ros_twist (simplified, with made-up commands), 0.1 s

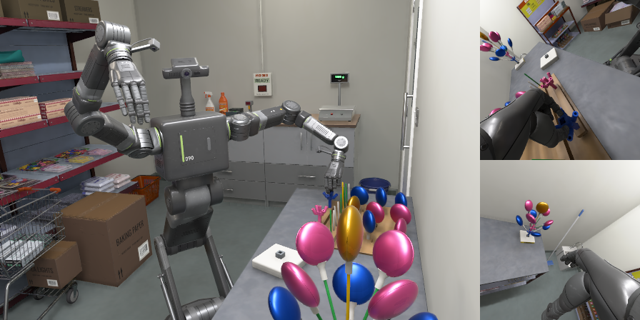R 517 -320 1409, 0 0 -100, 100 0 0, 96, tips 15 -12 123, 21 106 124, 4 106 125, -13 107 122, -28 104 102. L 224 569 910, 1 0 -100, -49 87 -1, 9, tips 15 -29 124, 16 -64 125, 6 -43 74, -10 -40 66, -21 -39 59. Base. Camera 1467 -534 1547, -85 44 -28, 47 88 -6

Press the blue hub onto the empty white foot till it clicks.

right_twist: {linear: {x: 0.000, y: 0.000, z: 0.000}, angular: {x: 0.00, y: 0.00, z: 0.00}}
right_gripper: {position: 0.096}
right_thumb: {thumb_x: 0.000, thumb_y: 0.000, thumb_z: 0.000}
right_index: {index_x: 0.000, index_y: 0.000, index_z: 0.000}
right_middle: {middle_x: 0.000, middle_y: 0.000, middle_z: 0.000}
right_ring: {ring_x: 0.000, ring_y: 0.000, ring_z: 0.000}
right_little: {little_x: 0.000, little_y: 0.000, little_z: 0.000}
left_twist: {linear: {x: 0.000, y: 0.000, z: 0.000}, angular: {x: 0.00, y: 0.00, z: 0.00}}
left_gripper: {position: 0.000}
left_thumb: {thumb_x: -0.006, thumb_y: 0.024, thumb_z: 0.011}
left_index: {index_x: -0.007, index_y: -0.012, index_z: 0.007}
left_middle: {middle_x: 0.000, middle_y: 0.000, middle_z: 0.000}
left_ring: {ring_x: 0.000, ring_y: 0.000, ring_z: 0.000}
left_little: {little_x: 0.000, little_y: 0.000, little_z: 0.000}
cmd_vel: {linear: {x: 0.000, y: 0.000}, angular: {z: 0.00}}
